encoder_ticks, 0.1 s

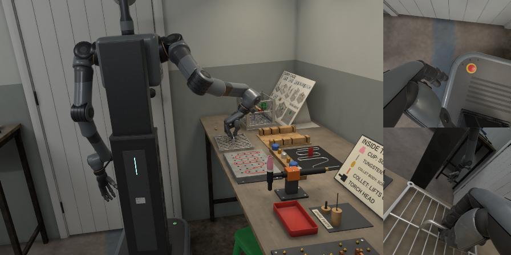R joints -59 26 37 111 84 -98 -126, 12 -479 864, 0 1 -100, 7 100 0, 0, tips 17 41 123, 24 50 124, 6 49 124, -14 42 56. L joints -30 8 -16 63 26 -35 40, 71 200 540, -40 -64 -65, -47 -47 75, 96, tips 17 13 122, 29 -106 123, 6 -107 125, -18 -107 121. Torso joints 779. Base. Camera -1501 -318 1440, 95 3 -32, 1 -100 -7
1376,2342,2465,3309,3006,938,612,0,17,41,123,24,50,124,6,49,124,-14,42,56,1705,2141,1861,2764,2346,1647,2502,96,17,13,122,29,-106,123,6,-107,125,-18,-107,121,779,0,0,2048

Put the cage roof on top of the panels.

1342,2341,2510,3363,3043,909,638,0,19,52,119,23,44,122,6,44,121,-13,42,57,1706,2141,1861,2762,2348,1647,2501,96,17,13,122,29,-106,123,6,-107,125,-18,-107,121,779,0,0,2048
